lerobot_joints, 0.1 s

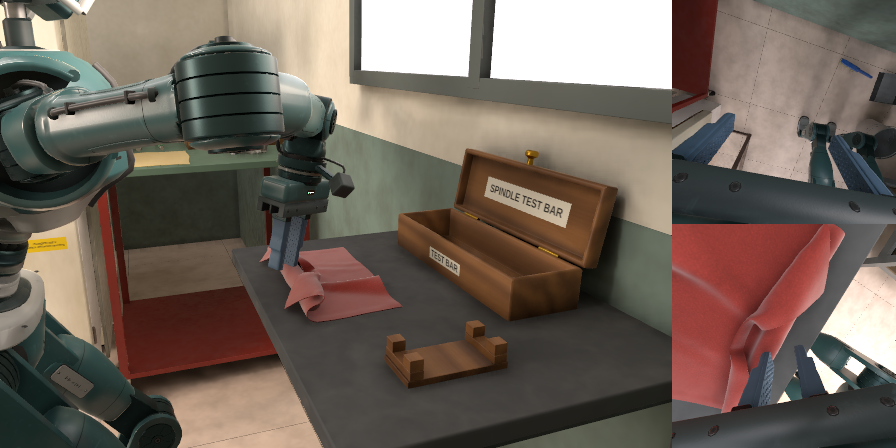R joints 109 58 -111 120 -73 86 -66, 346 -230 42, -21 2 -98, -80 -58 16, 26. L joints 86 -21 68 103 89 110 99, 408 408 123, 0 0 -100, 0 -100 0, 110. Torso joints 344. Base. Camera 112 -974 328, 37 88 -29, 92 -39 -1
{"right_j1.pos": 108.7, "right_j2.pos": 57.6, "right_j3.pos": -110.8, "right_j4.pos": 120.0, "right_j5.pos": -72.9, "right_j6.pos": 86.2, "right_j7.pos": -66.3, "right_grip.pos": 24, "left_j1.pos": 85.9, "left_j2.pos": -21.4, "left_j3.pos": 68.4, "left_j4.pos": 103.2, "left_j5.pos": 89.2, "left_j6.pos": 110.5, "left_j7.pos": 98.8, "left_grip.pos": 100, "t1.pos": 344.1, "forward.pos": 0.0, "left.pos": 0.0, "turn_left.pos": 0.0}

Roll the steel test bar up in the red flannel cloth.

{"right_j1.pos": 107.3, "right_j2.pos": 56.2, "right_j3.pos": -110.9, "right_j4.pos": 116.6, "right_j5.pos": -73.4, "right_j6.pos": 85.9, "right_j7.pos": -68.4, "right_grip.pos": 24, "left_j1.pos": 85.9, "left_j2.pos": -21.5, "left_j3.pos": 68.3, "left_j4.pos": 103.1, "left_j5.pos": 89.2, "left_j6.pos": 110.5, "left_j7.pos": 99.0, "left_grip.pos": 100, "t1.pos": 343.8, "forward.pos": -0.1, "left.pos": 0.2, "turn_left.pos": 0.0}
